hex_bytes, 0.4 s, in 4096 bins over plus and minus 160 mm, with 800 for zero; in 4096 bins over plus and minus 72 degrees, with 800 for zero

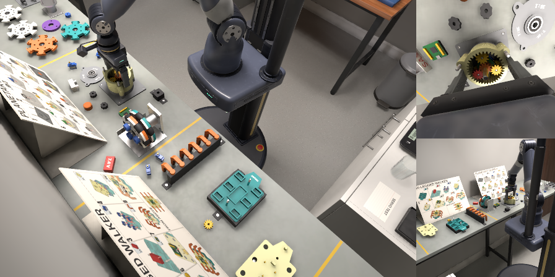R -276 737 723, 0 100 0, -70 0 72, 89. Base. Camera 1669, 5 84 54, 100 -6 0

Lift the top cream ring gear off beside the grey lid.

8028036E380080080046C800800800
